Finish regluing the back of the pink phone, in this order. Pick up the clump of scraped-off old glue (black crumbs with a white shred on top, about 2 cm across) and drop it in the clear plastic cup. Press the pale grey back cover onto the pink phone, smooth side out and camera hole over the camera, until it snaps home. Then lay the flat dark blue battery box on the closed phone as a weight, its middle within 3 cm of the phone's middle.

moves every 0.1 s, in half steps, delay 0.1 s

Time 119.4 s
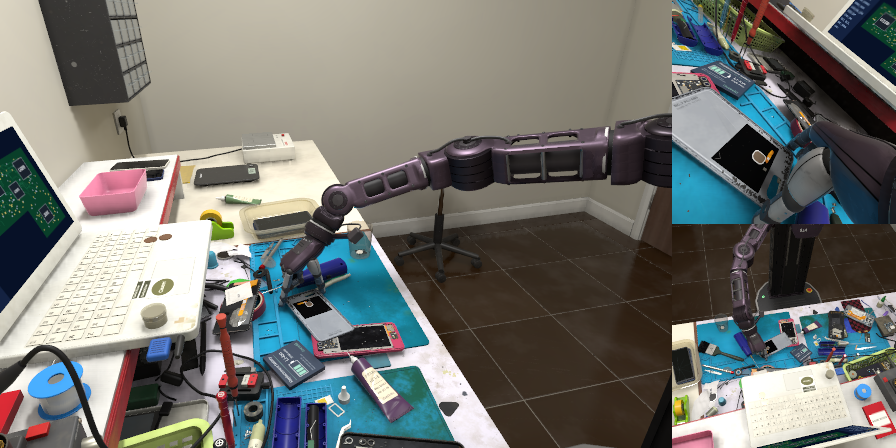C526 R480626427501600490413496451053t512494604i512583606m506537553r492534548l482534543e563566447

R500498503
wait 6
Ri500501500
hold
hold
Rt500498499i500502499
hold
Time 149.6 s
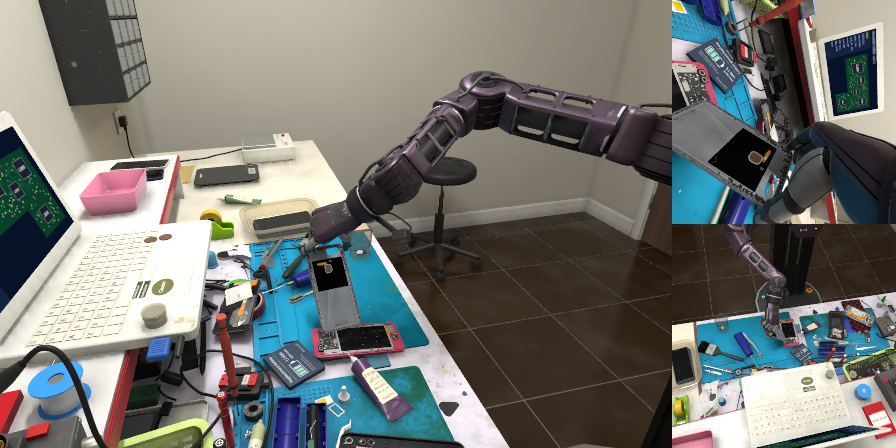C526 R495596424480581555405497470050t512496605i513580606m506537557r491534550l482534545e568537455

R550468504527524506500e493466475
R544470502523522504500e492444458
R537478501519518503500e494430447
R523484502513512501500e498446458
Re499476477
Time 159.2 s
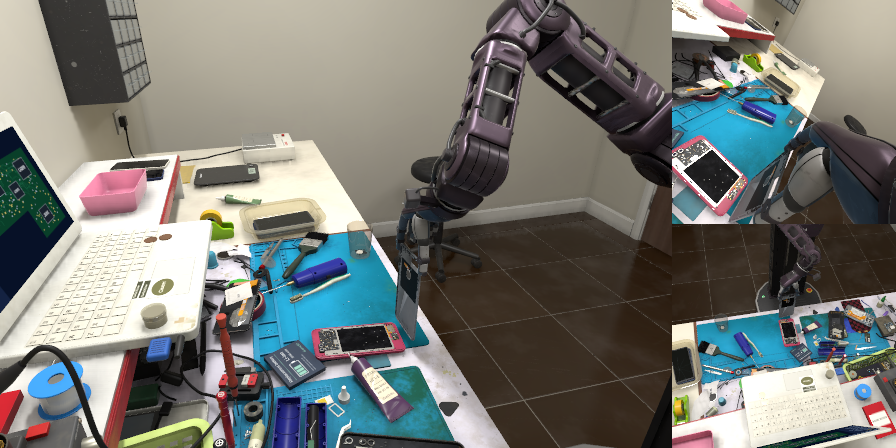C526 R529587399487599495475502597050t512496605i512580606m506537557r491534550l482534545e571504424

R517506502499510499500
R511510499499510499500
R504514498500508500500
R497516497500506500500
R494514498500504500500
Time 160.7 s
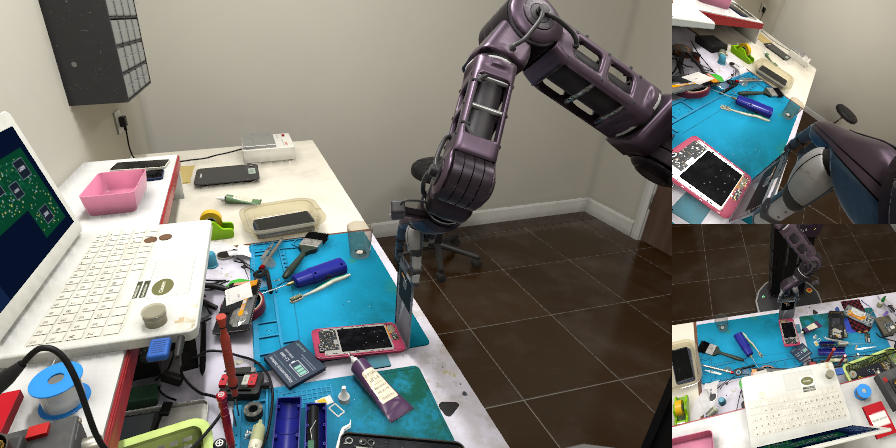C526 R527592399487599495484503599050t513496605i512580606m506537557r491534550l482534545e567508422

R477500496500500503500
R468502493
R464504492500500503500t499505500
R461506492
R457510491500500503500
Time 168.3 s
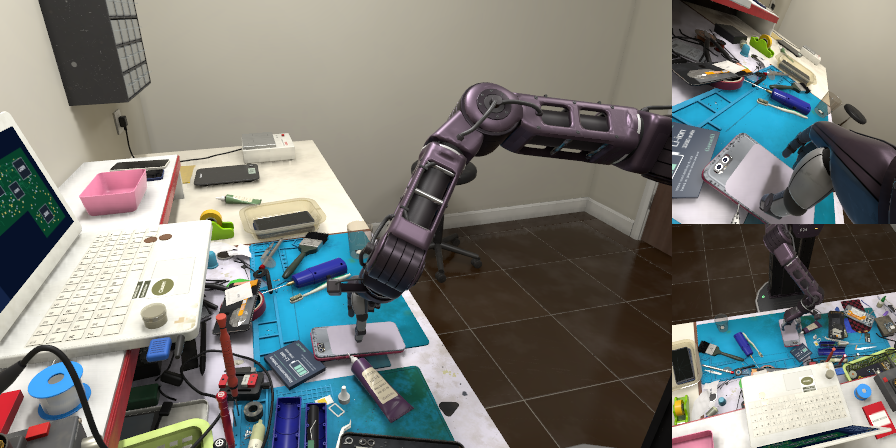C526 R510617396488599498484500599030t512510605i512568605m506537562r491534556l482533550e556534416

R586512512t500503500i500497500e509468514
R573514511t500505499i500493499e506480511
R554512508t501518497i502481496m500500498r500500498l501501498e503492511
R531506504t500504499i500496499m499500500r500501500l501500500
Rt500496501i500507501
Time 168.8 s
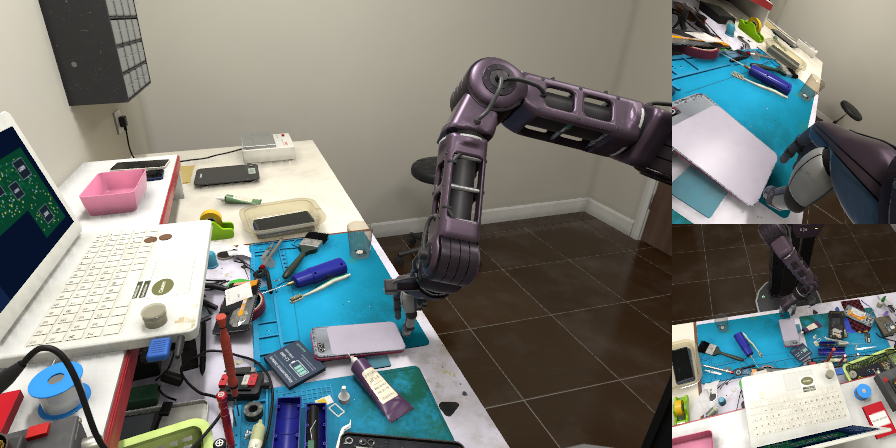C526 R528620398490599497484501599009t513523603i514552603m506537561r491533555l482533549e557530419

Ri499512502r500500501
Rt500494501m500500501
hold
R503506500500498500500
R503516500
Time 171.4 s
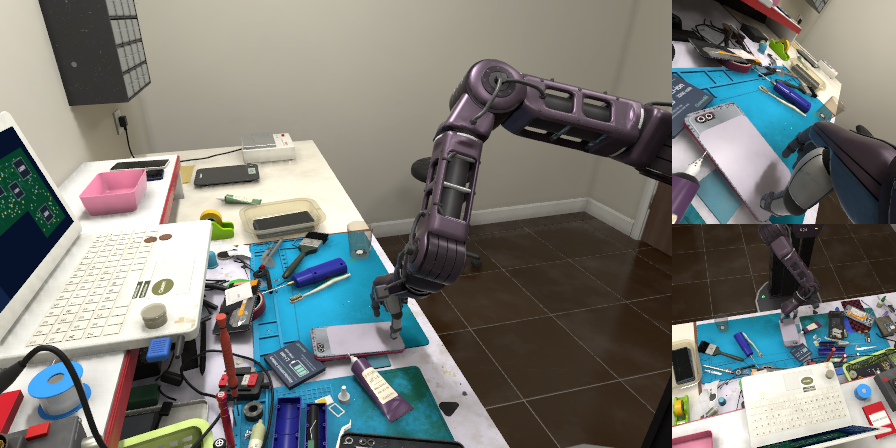C526 R517618397495600498460499592031t512509605i513569605m505537562r492534556l483533550e557530417

R453500490505462494500e495524512
R464508492503472497500e494530516
R480514495501484499500e494530510
R493518496e495526506
R500518497e496524507
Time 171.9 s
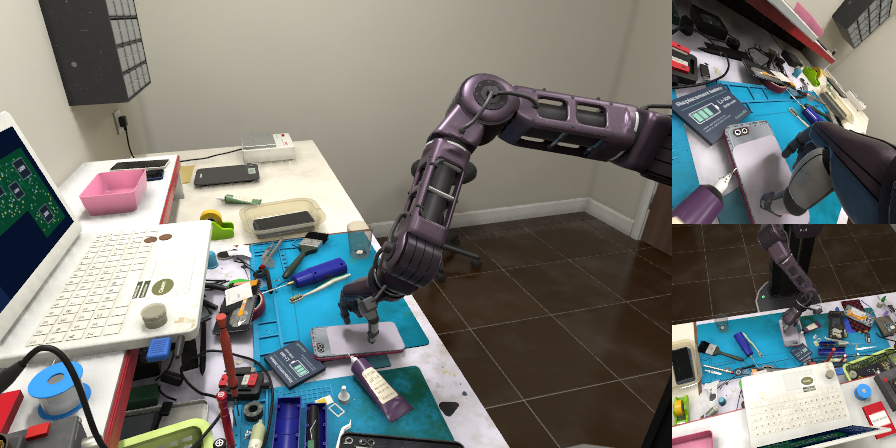C526 R506621395500600501436499577031t513509605i513569605m505537562r492534556l483533550e555537419

R501518499
R501518499
hold
R501512499
Ri500500501
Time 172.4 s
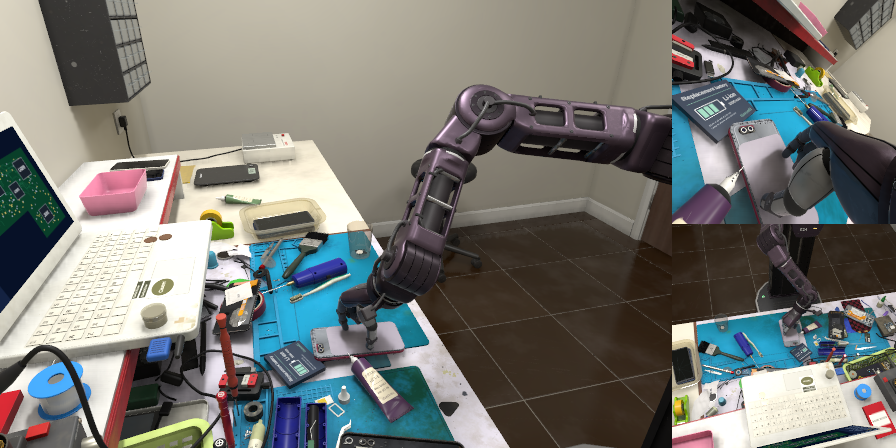C526 R506623395499600501437498577031t512509604i513569605m505537562r492534556l483533550e555540419

hold
hold
R503502500
R500492500t501494500i500507500
R493478499t501479499i500521498
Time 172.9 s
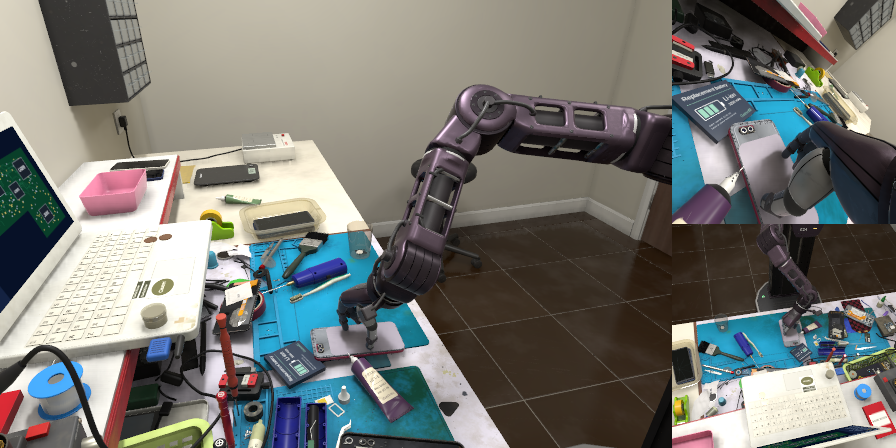C526 R506623395499600501436498577031t512509605i513569606m505537562r492534556l483533550e555539420

R487464496t501478498i501522497
R484462494t500486498i501512497
R486470495t499497499i500502499
R490482496
Rt500501500
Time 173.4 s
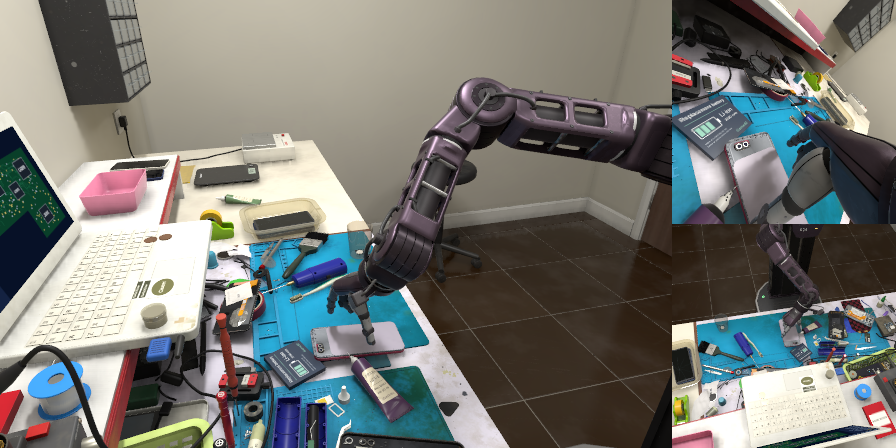C526 R503616394499600501437499577062t513489603i513590603m505537562r492534556l483533550e555537420

R501496499
hold
hold
hold
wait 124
R497504497500512503500t500503502i500496502
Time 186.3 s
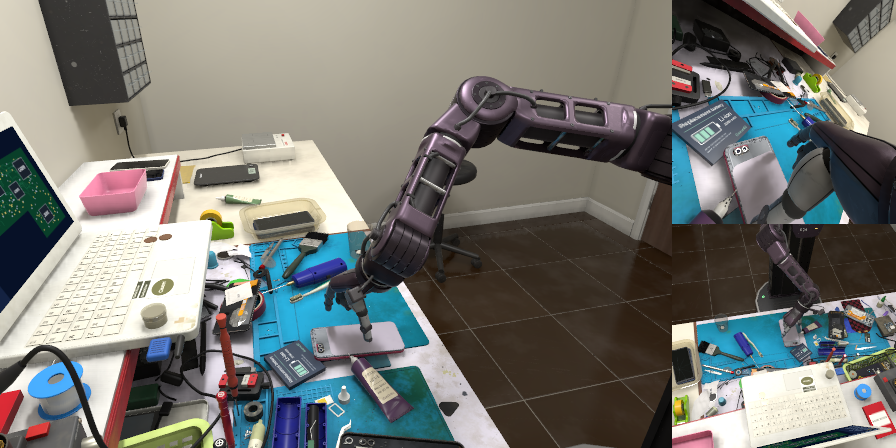C526 R502615394499600501437499577061t513490603i513590603m505537562r492534556l483533550e555536420

R490508496499524504500t500501501i500499501
R484510497499534504500
R484510497499536504500e495526461
R484510497499536504500
R483508495499536504500
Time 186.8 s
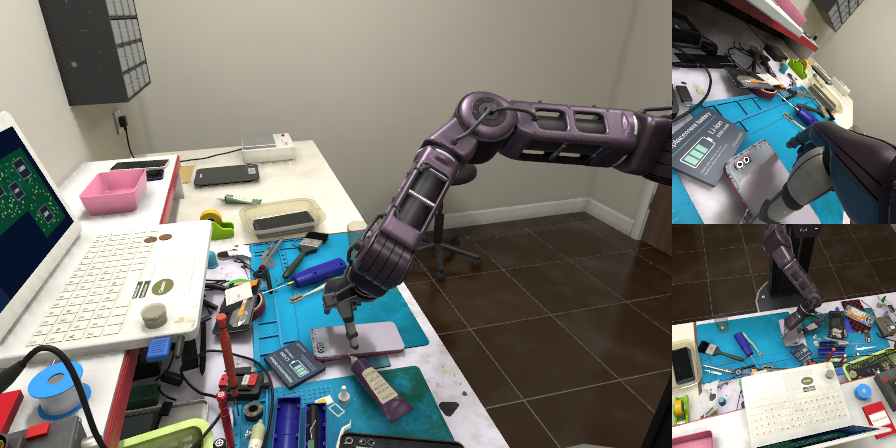C526 R499618394497600500457498590059t513491604i513588604m505537562r492534556l483533550e554541414

R484510497498536506500
R487510496498534506500e499530453
R490512496499524504500e500526457
R494512495500514503500e501524469
R499516499e502520486
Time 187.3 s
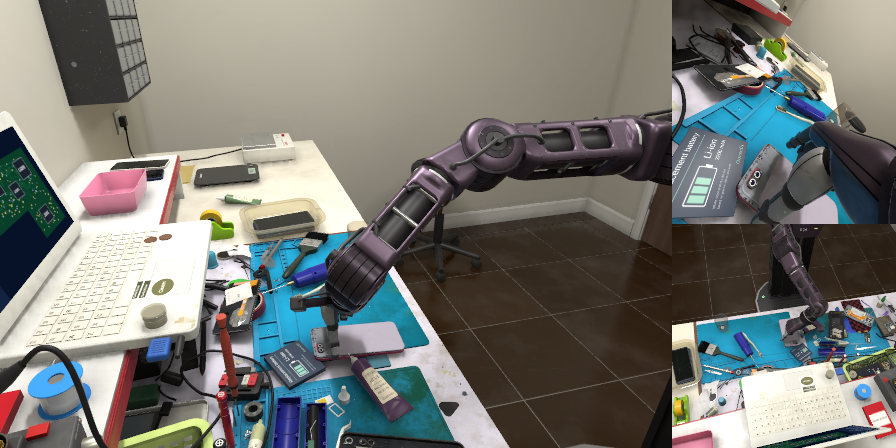C526 R494621393493600501483498599059t513491604i513588604m505537562r492534556l483533550e554550403

R500516500
R503510500
R503504500
hold
hold
hold
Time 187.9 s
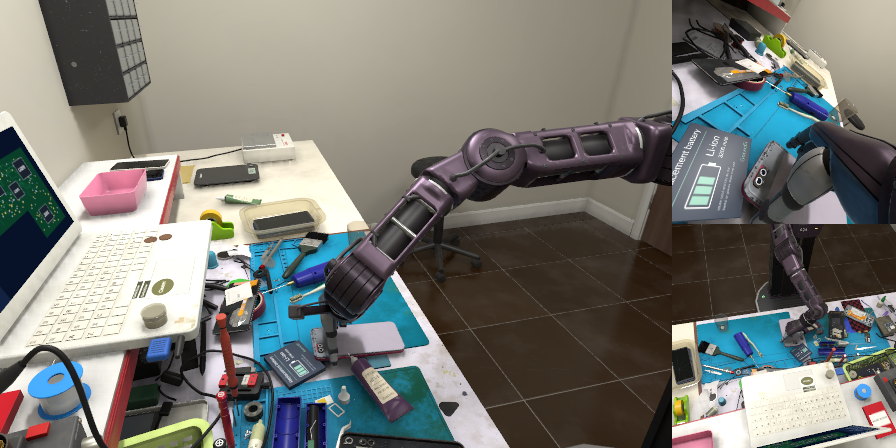C526 R494624393493600501484498599059t513491604i513588604m505537562r492534556l483533550e554552402

Rt500505501i500495501
hold
Ri500495501
Ri500501499
Rt500498500i500504499
Rt500502501i500501500m500500499r500500499l500500499
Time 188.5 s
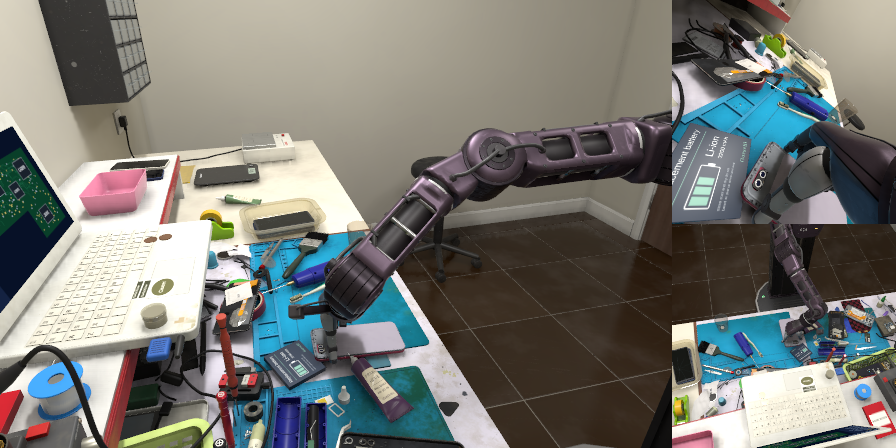C526 R494624393493600501484498599051t513495604i513580606m505537562r492534556l483533550e554552402

Rm500500497r500500498l500500498
Rt500503501i500498501r500500497
Rm500500497l500500498
Rr500500498
Rm500500498r500501498l500501499
Rl500501499
Ri500498500
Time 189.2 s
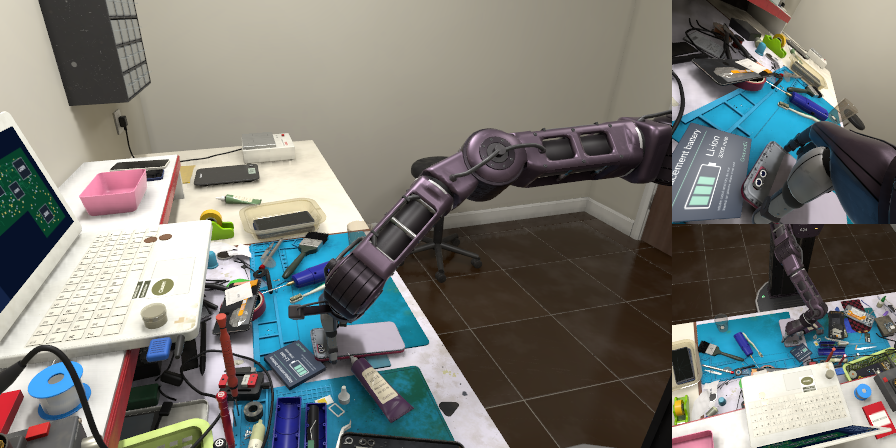C526 R494624393493600501484498599051t513496605i513581606m505537557r492534551l482534547e554552402

hold
R501498499
R501496499t500503500
Rt500503501
R501494499i500497501
hold
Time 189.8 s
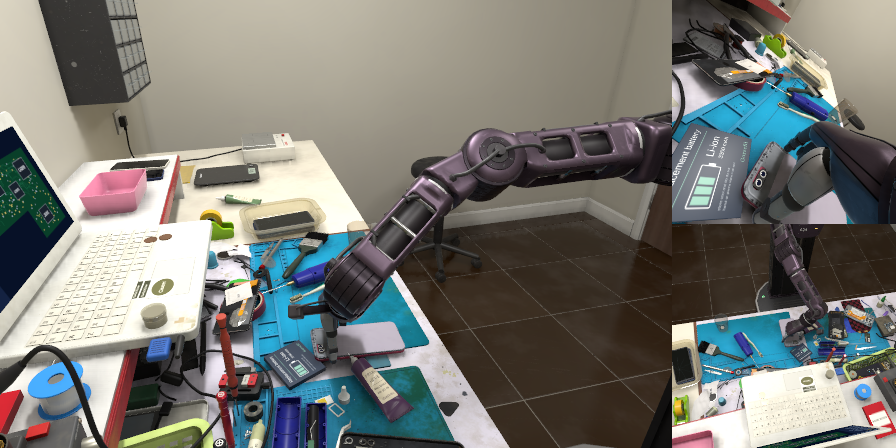C526 R494623393493600501483498599050t513496605i513581606m505537557r492534551l482534546e554552402

R503494500i500497500
hold
Rt500502500
hold
Rt500502500i500499500
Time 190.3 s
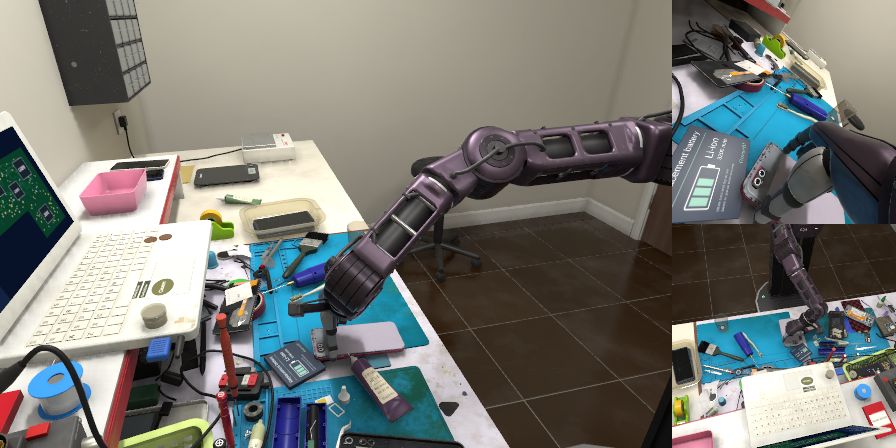C526 R494623393493600501484498599047t513498606i513578606m505537557r492534551l482534546e554551402

Rt500502500
Rt500501500i499500500
Rt500497500i500505500m500500502r500500502l500500501
Rt499492498i500510498m500500504r500499503l501499502
Rt500492498i501510498m500500505l500499503
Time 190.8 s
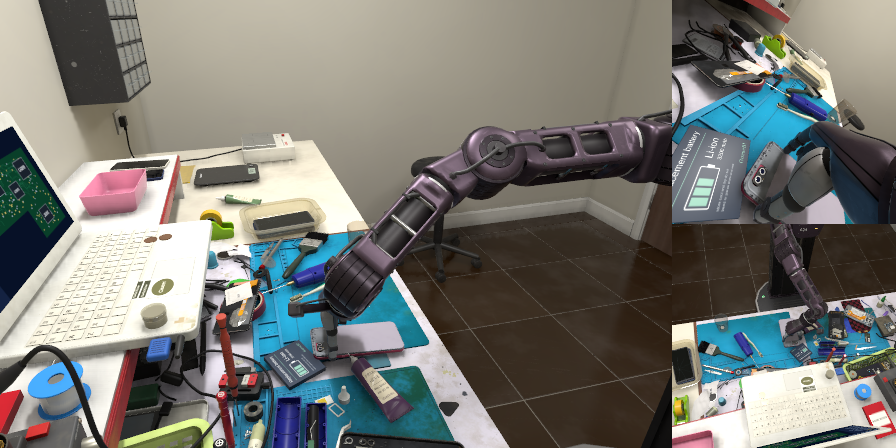C526 R494623393493600501484498599049t513497605i512581606m505537558r492534552l482534547e554551402

Rr500500502
R503498497i500504499
Rr500500501l500500501
Rr500500501
hold
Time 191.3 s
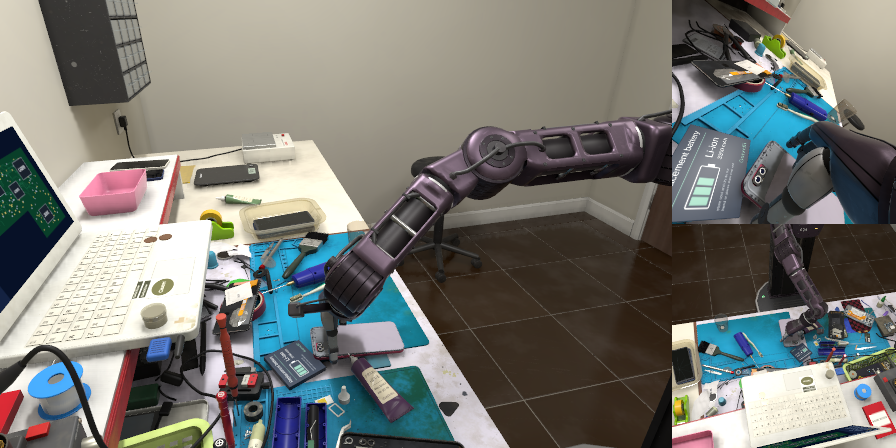C526 R494623393493600501484498599060t513490603i513588604m505537563r492534555l482533550e554551402

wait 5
R496484496500498500500t500499500
R488472492500494500500
R479474484501482501500
R475488477503472503500
R471496472502466504500
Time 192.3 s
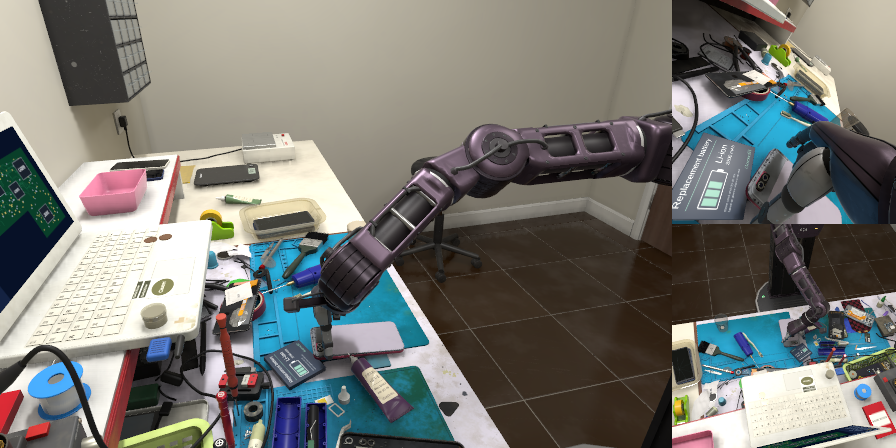C526 R491619391493600501475498597061t513489603i513589604m505537563r492534556l482533550e554550401

R470498471502464504500
R470498473502462504500
R470500473503464503500
R472498475503468503500
R477498477502472504500e499524504
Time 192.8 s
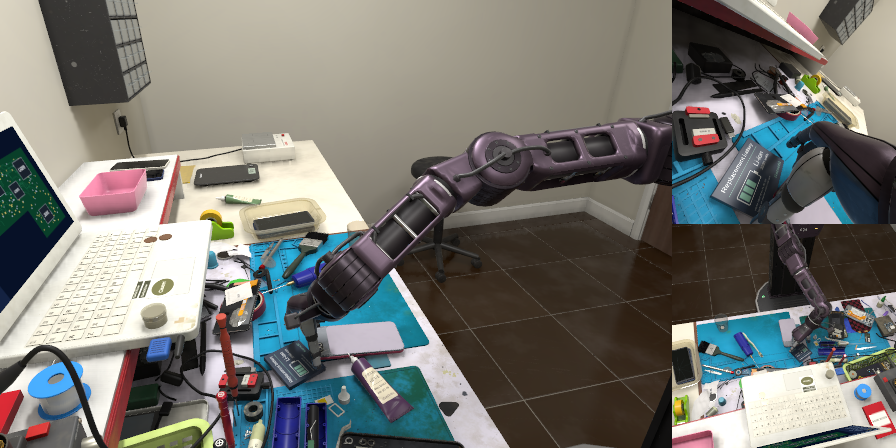C526 R482619384490600500445495583061t513489603i513589604m505537563r492534556l482533550e555553397

R488498487500482503500
hold
hold
hold
R501510499
R501522499
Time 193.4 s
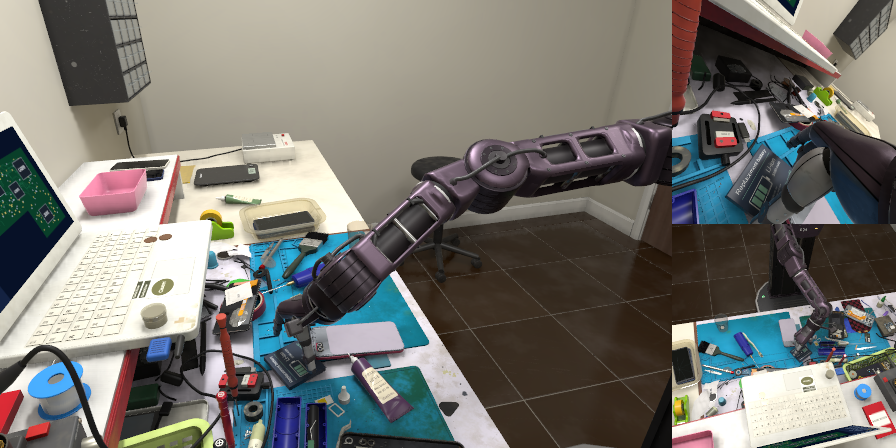C526 R480619382489599499438494579061t513489603i513589604m505537563r492534556l482533550e555555399

R503526497
R503520497
R504518498
R503516500
hold
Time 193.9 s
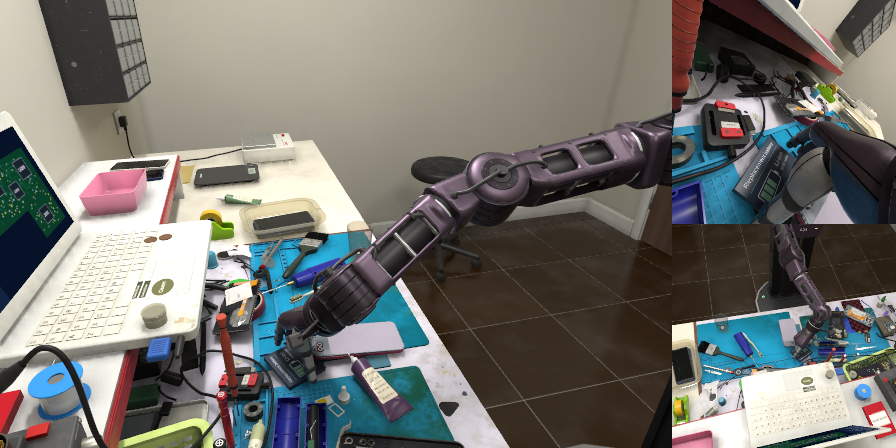C526 R480625382489599499439494579061t513489603i513589604m505537563r492534556l482533550e556560397

R501504499
hold
hold
hold
Rt500505501i500496501
hold
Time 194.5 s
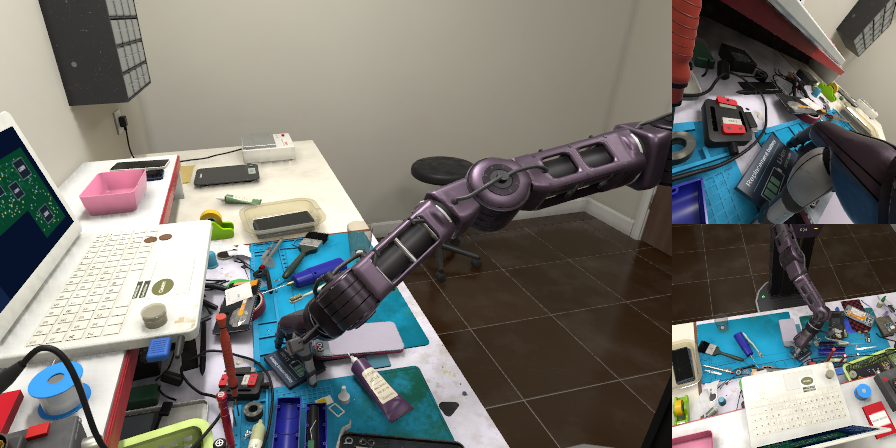C526 R480626382489599499438494579060t513490603i513587604m505537563r492534556l482533550e556561396

Rt500506501i500493501
Rt500505501i500498500
Ri500499500
hold
Rt500506502i500489502m500500499r500500499
Rt500514503i500480502m500500497r500500498l501500498
Rt500522504i501473501r500500497
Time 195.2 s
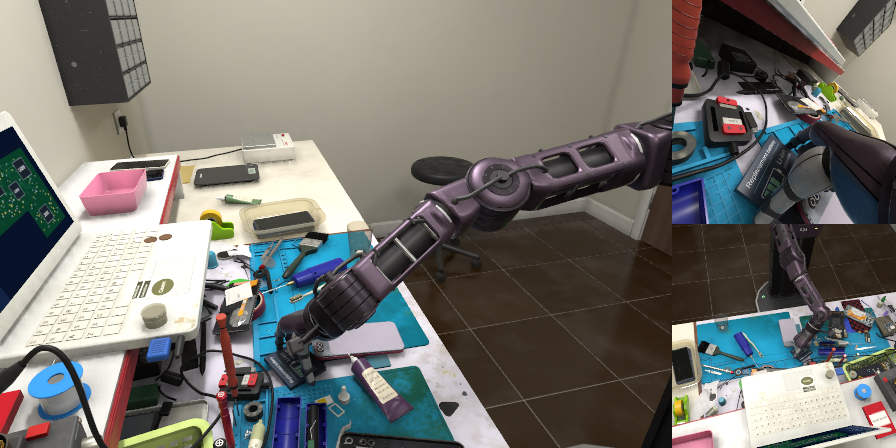C526 R480626382489599499439494579052t513494604i513582605m505537561r492534555l482533550e556561396

Rt500523503m500500497
Rt500524503i501475500m500500497r500500498l501500498
Rr500500498
Rt500523502i502475500m500500497r500500498l500500498
Rr500500498l500500498
hold
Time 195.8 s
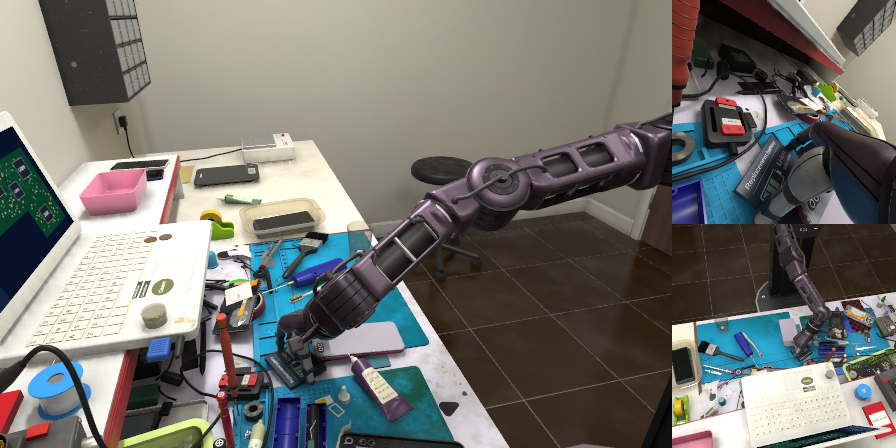C526 R480626382490599499439494579051t513495605i513581606m505537556r492534551l482533546e556561396

Rm500500498r500500498l500500498
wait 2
R497496495m500501498r500501499l500501499
R492488491
R497472492
R510458498500498500500
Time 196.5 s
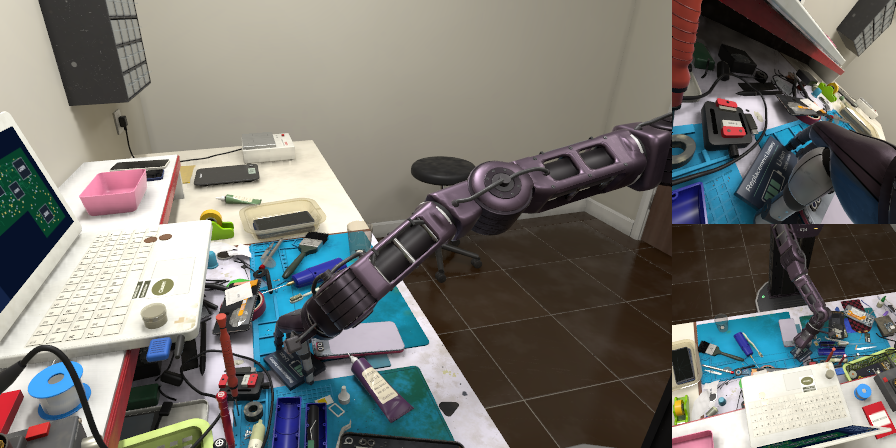C526 R479625382490599499439494579051t510496605i513581606m505538553r492534548l482534543e556561394

R534460519500500497500t503523503r499501499l500501499
R559474533500500494500e483436600
R578486545497500492500
R585492546497500492500
R579498541497500492500e504464576
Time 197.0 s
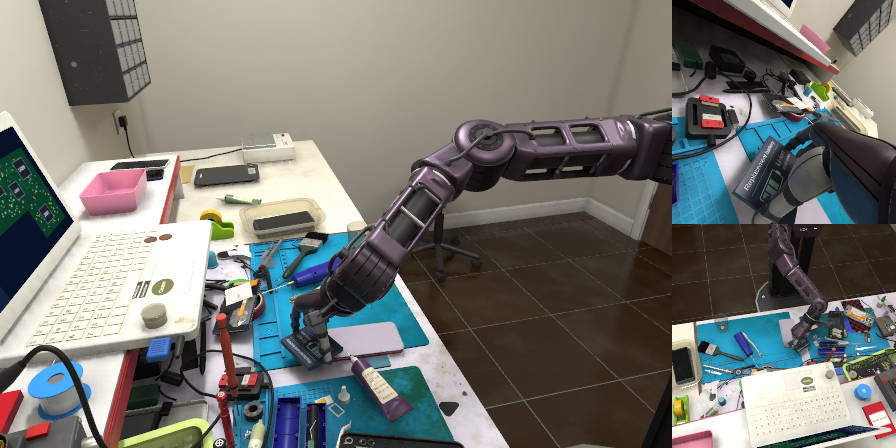C526 R489618387492600498438496578052t513495605i514580606m505538553r491535547l482535543e554549412

R564502533e507472555
R550506525e506476532
R539508519e504480517
R525506511e502488507
Re500494500
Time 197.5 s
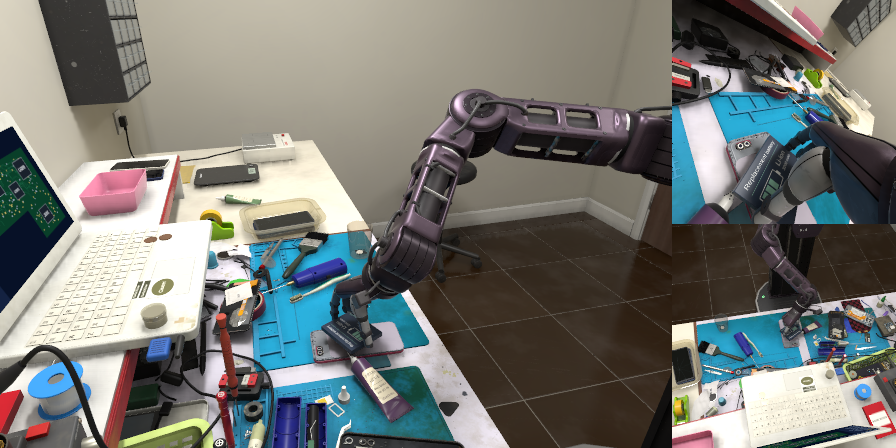C526 R505619395496600497438500578052t513495605i514580606m505538553r491535547l482535543e556541426

hold
R501498499501500499500
hold
hold
R509510505
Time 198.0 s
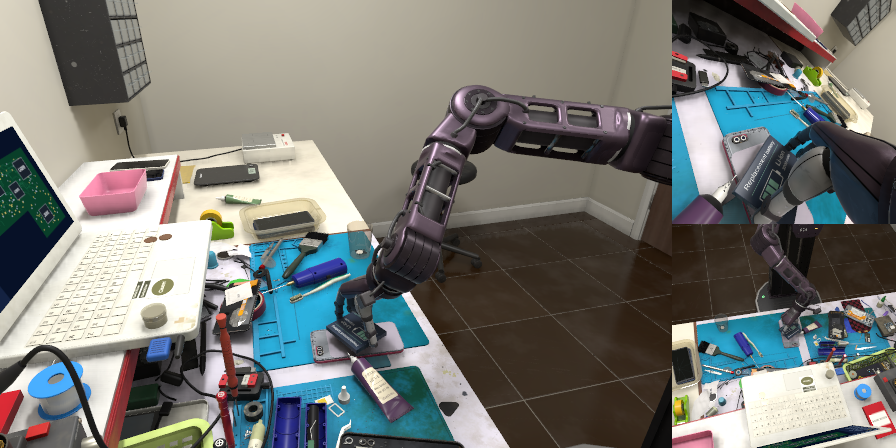C526 R506620395496600497438500578052t513495605i514580606m505538553r491535547l482535543e556540425

R512520511
R512522511
R504516504
R503508500
hold
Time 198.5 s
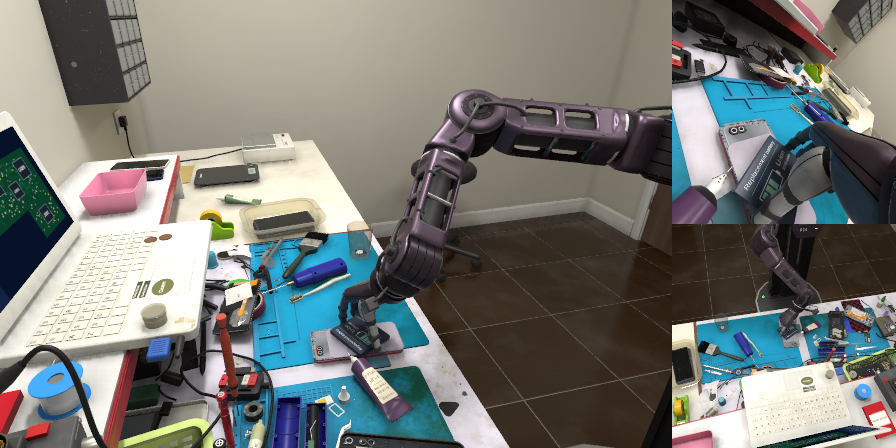C526 R507624397496600497438500578052t513495605i514580606m505538553r491535547l482535543e555542427

hold
R501500499t501511502i500488501
Rt499500500i500500501
Rt500498499i500502500
Rt500498499i500504500
hold
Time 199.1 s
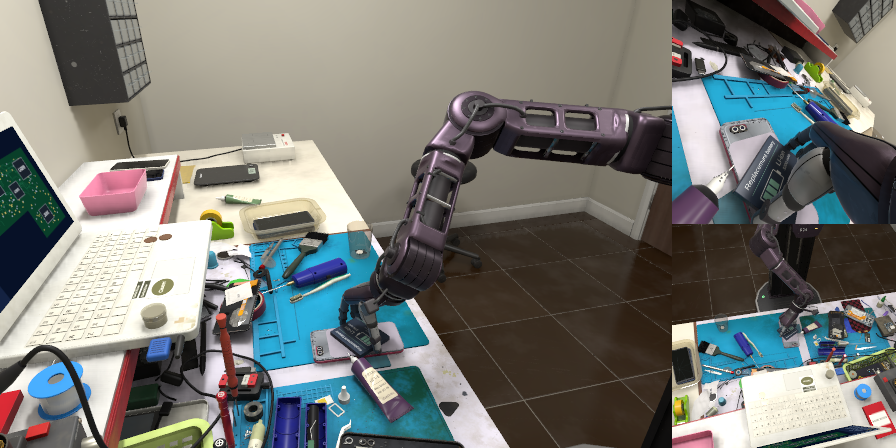C526 R507624397496600497438500578055t513493604i513583606m505538553r491535547l482535543e555543426

hold
Ri500501500
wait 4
Rt500499500i500502499m500499502r500500501l500500501
Ri500503499m500499505r500499503l500499503
Rt500499500m500498506l500498505
Rt500499500m500499506r500499506l500499503
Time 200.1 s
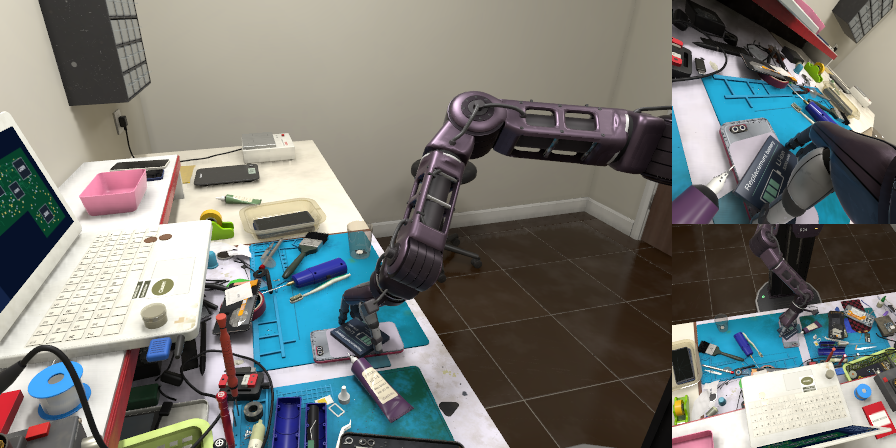C526 R507624397497600497438500578058t513491604i513586605m505537556r491534549l481534545e555543426

Rm500500505
Rl501500501
Rr500500502
Rl501500501
Rl500500501
Rl500500501
Rl500500501
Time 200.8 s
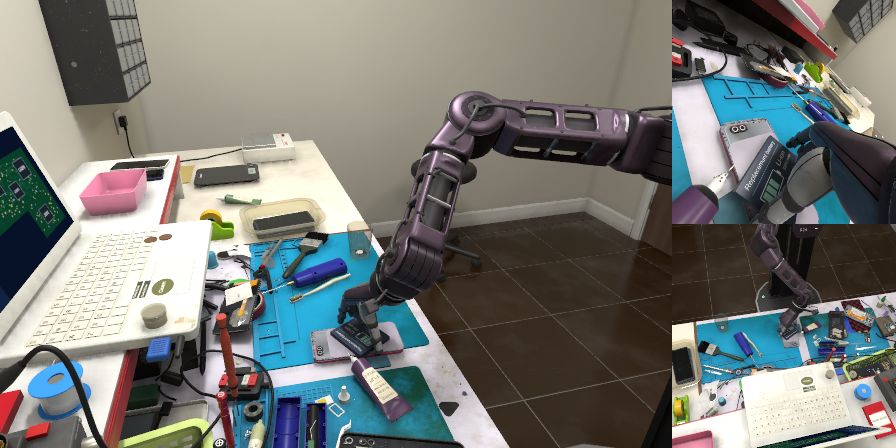C526 R507624397496600497438500578060t513490603i513588604m505536562r491534555l482533549e555543426

Rl500500501
R503496500l500500501
R503482500
R503466500
R506446502
R507430507e512452519
R509418511e518434516
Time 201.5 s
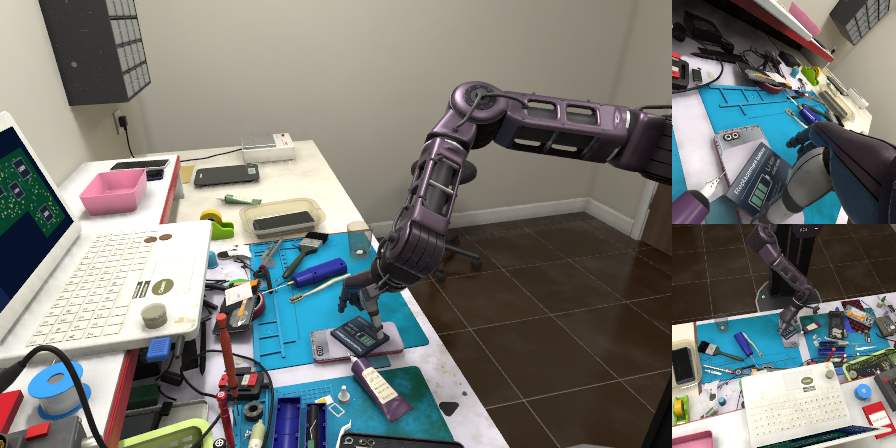C526 R508614398496600497438500578060t513490603i513588604m505536562r491534555l482533549e557537429

R509416511e521432513
R507430507e519448514
R506448505e513468512
R503472503
hold
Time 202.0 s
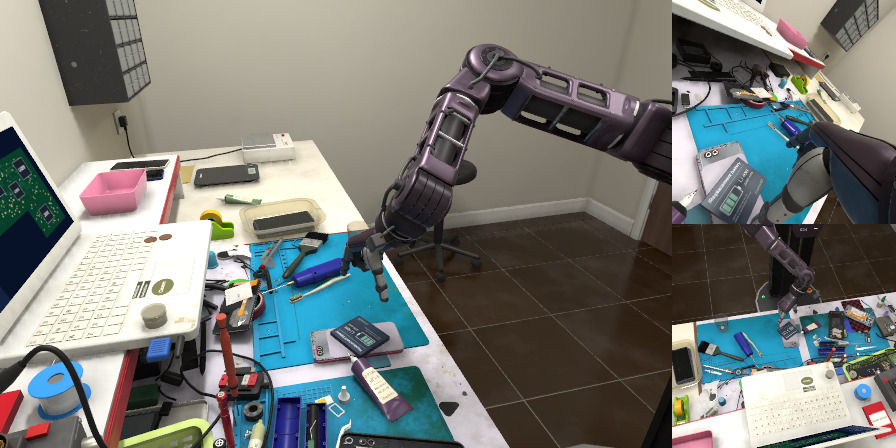C526 R509600400496600497438500578060t513490603i513588604m505536562r491534555l482533549e561526432

hold
hold
hold
hold
hold
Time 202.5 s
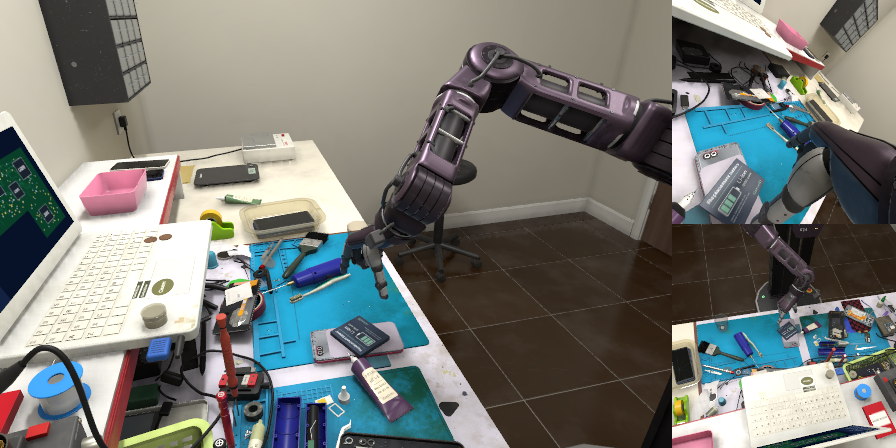C526 R509599400496600497438500578060t513490603i513588604m505536562r491534555l482533549e561525432

hold
hold
hold
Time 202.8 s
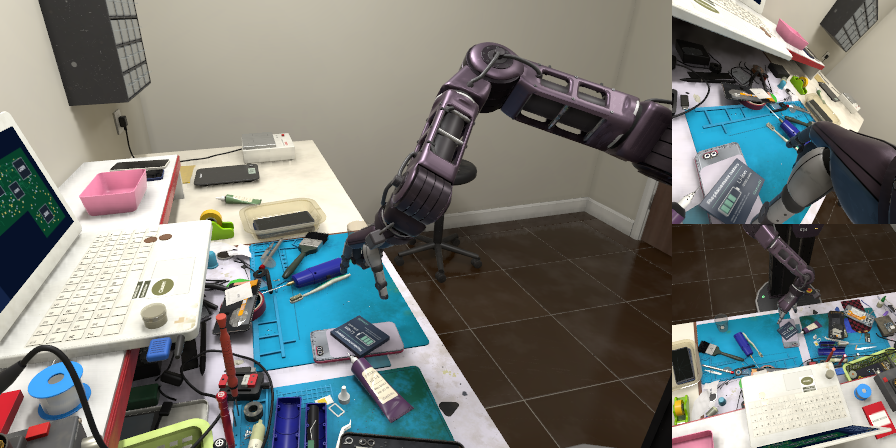C526 R509599400496600497438500578060t513490603i513588604m505536562r491534555l482533549e561525432

R503498500
done
